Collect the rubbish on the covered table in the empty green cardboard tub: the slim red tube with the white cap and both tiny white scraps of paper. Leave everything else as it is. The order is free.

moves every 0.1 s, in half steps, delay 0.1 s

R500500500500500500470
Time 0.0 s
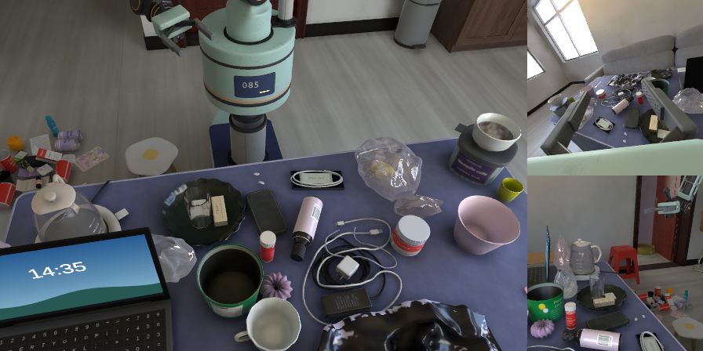C549 R462627462563507422422513438080e457538533

R508510499503496504500
R517528493507490509500
R531552490514482516500
R542574484522474523500
R550586483524470529500
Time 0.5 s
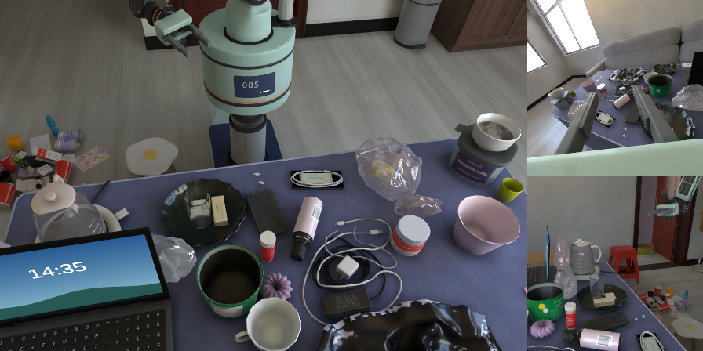C549 R466634461568517428427511433050e457540530

R552590482523468531500
R552592482521468533500
R550590483521466533500
R550590483519466534500
R548590485519466534500
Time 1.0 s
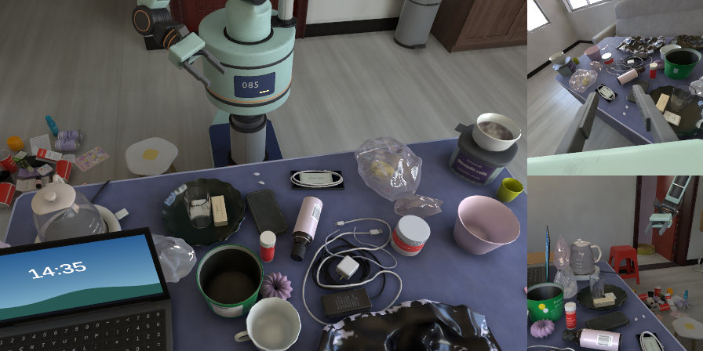C549 R476653457575543450442507419050e459543520

R546590485517468536500
R544590484515468536500
R542588484511466537500
R542588484511466537500
R540586484509466537500
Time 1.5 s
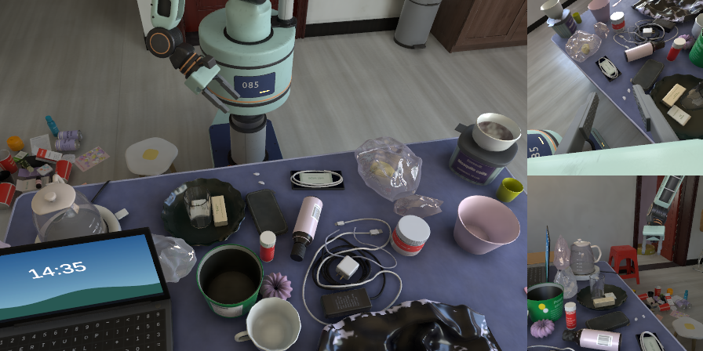C549 R485672454571565473462504408050e464549508

R542586484510466539500
R540584482508466539500
R538584480505466538500
R536580481503468536500
R530572484501470532500
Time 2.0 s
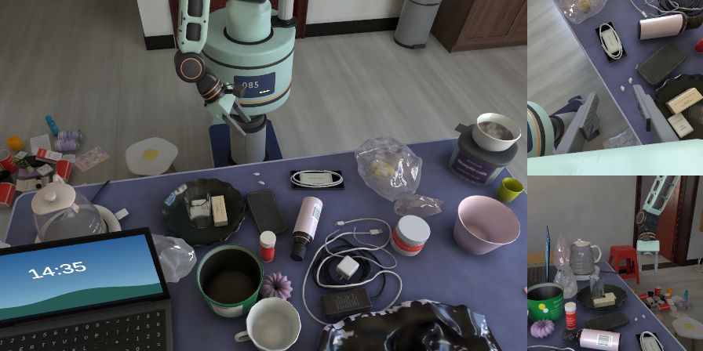C549 R494689450555583492484501401050e474555496

R524558486500476528500
R519542489501482520500
R511526492500490514500
hold
hold
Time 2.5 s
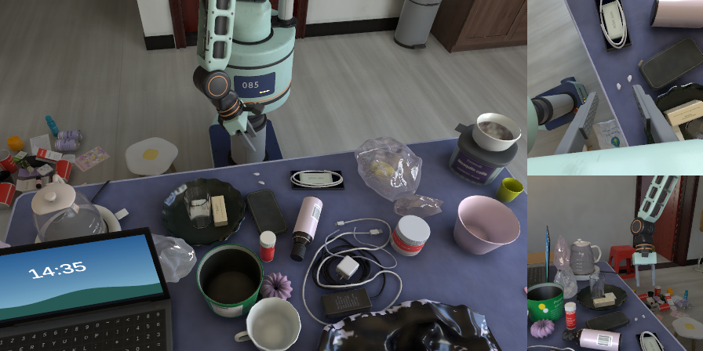C549 R497698448544590499496500400050e482559490

hold
hold
R500502500
R500510500e498510498
R500524500e498526500
R500542502e498544500
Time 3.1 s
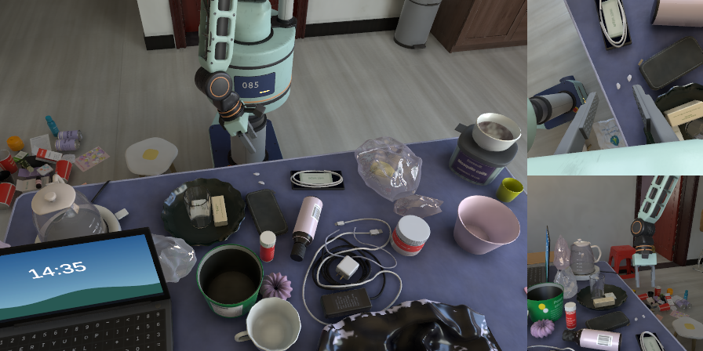C549 R498700448543590499497500400050e482561490

R500558502e497558496
R500564502e497562494
R500564500e497562492
R500556500e497558496
R500550502e500552500
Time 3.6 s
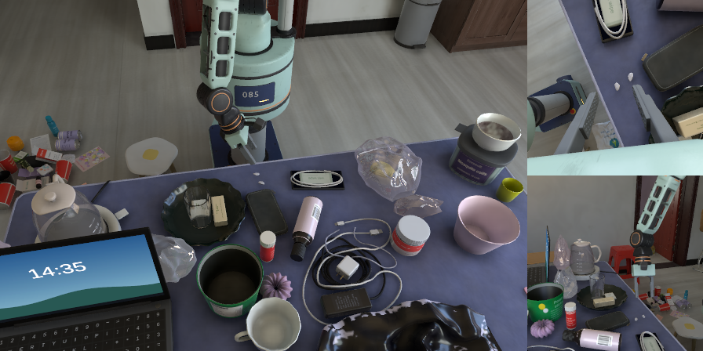C549 R498712448543590499497500400050e482573489

R501548504e500550502
R498550502e500552502
R498548498500500500500e500552502
R498538498e503546508
R498522498
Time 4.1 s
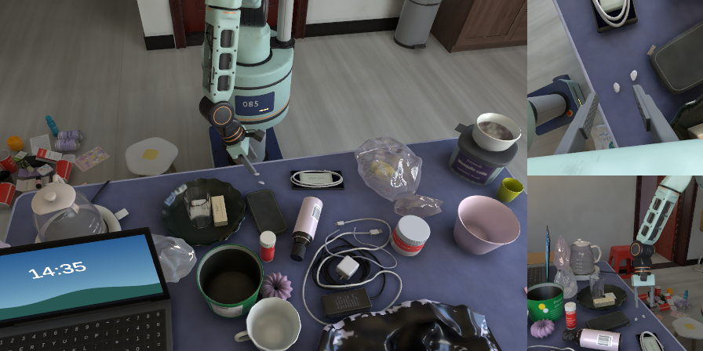C549 R498722448543590499497500400050e482583489

hold
R502502500
hold
hold
hold
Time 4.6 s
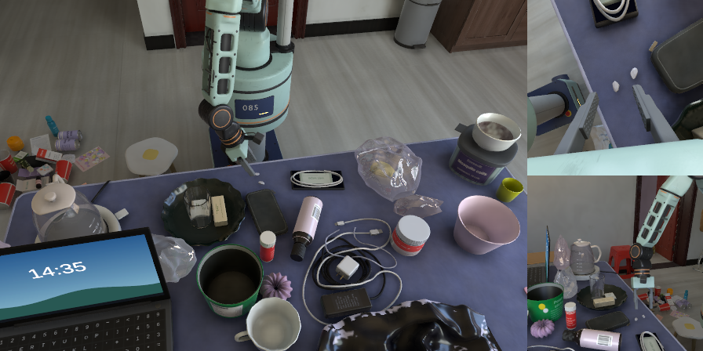C549 R497723448543590499497500400050e482585490

hold
R518514499500496500469
R532526499500492500500
R538538499500490500500
R528538498500490500500
R516530500
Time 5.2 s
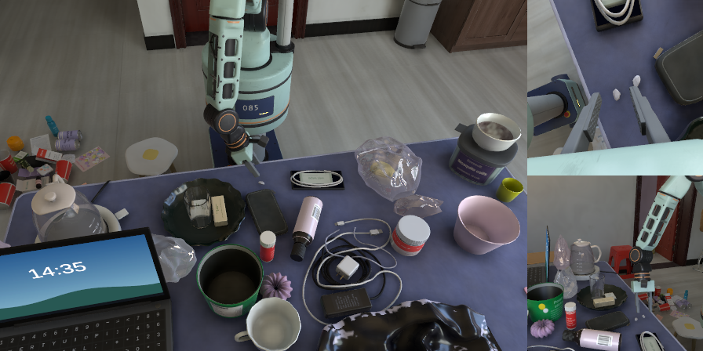C549 R502728448543590501501500400019e484588487

R508522501
R502516502
R500512500
R500508500
R500506500
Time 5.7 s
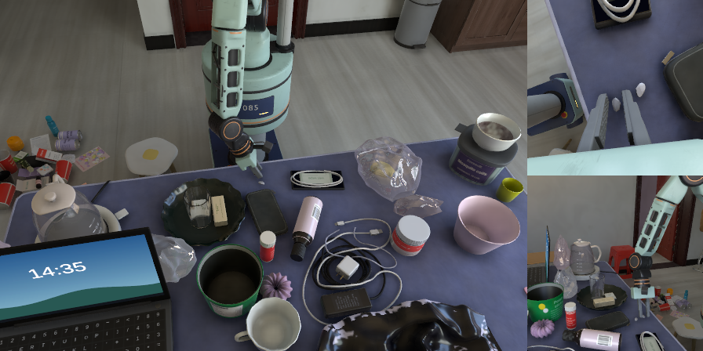C549 R504732448543590502503500400019e483591484

hold
hold
hold
R498500500500500500490
hold
hold
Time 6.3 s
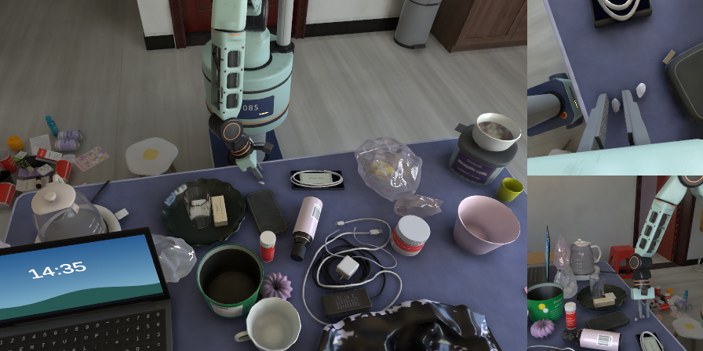C549 R504732448543590502503500400018e483591484

hold
hold
R502500502
hold
R500500502500500500497
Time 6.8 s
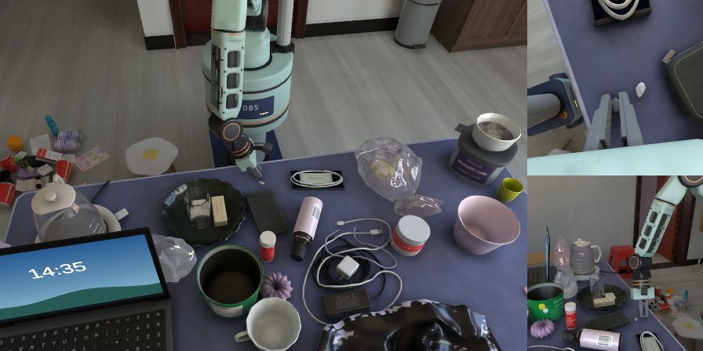C549 R503733448543590501503500400010e483592484

R500500500
R500500500500500500504
hold
hold
hold
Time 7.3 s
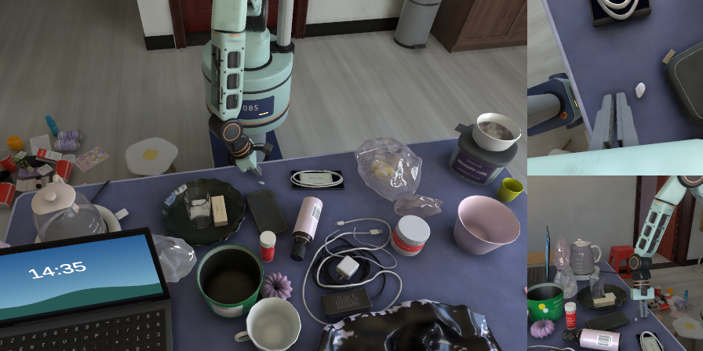C549 R503733448543590501503500400004e483592484

R500498500
R500498502
hold
hold
R501484496500508500512
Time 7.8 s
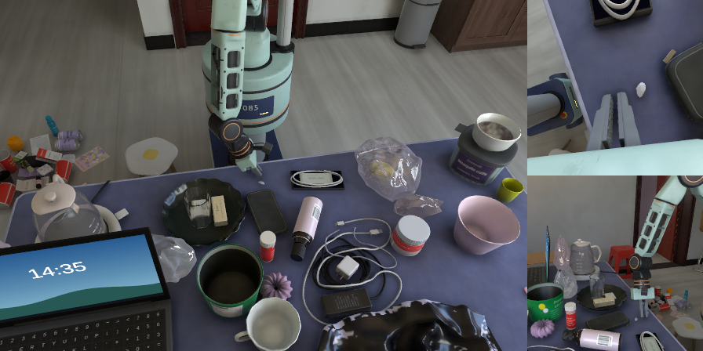C549 R504733448543590502503500400007e483592484

R503470490500516500500
R505462479500530500500
R508466471500540500500
R509478464500548500500
R511488462500550500500
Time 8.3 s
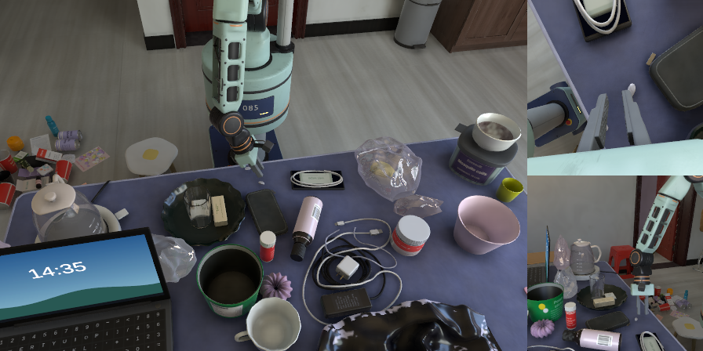C549 R504727444543590494486500401019e484588487

R509500464500546498500
R508510471500540498500
R505518481498530500500
R505522489498520500500
R503518492
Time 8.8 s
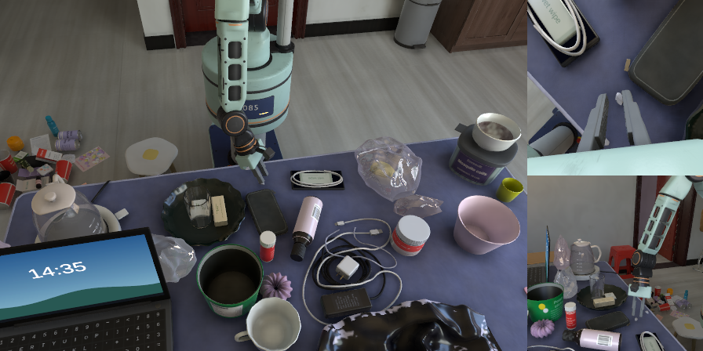C549 R507729438540590481458500409019e484588487

R501510496500504500500
R497502496500502500500
hold
hold
hold
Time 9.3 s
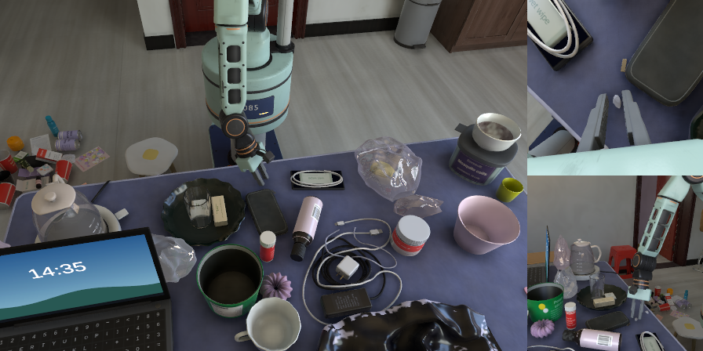C549 R506730437539590481456500410019e483589486

R502502502
R502506502
R500512502
R500514502
R500514500
